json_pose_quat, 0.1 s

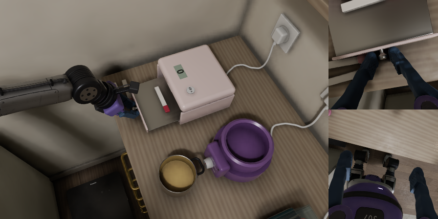R 444 19 203, 0 0 -100, 0 -100 0, 100. L 451 660 19, 48 0 -88, 0 -100 0, 21. Camera 393 274 698, 19 45 -87, 93 -38 1
{"right": {"position": [0.444, 0.019, 0.203], "rotation": [0.000, -1.000, 0.000, 0.000], "gripper": 0.100}, "left": {"position": [0.451, 0.660, 0.019], "rotation": [0.001, -0.969, -0.002, -0.248], "gripper": 0.021}}

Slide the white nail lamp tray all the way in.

{"left": {"position": [0.450, 0.659, 0.025], "rotation": [0.005, -0.967, -0.004, -0.253], "gripper": 0.027}}
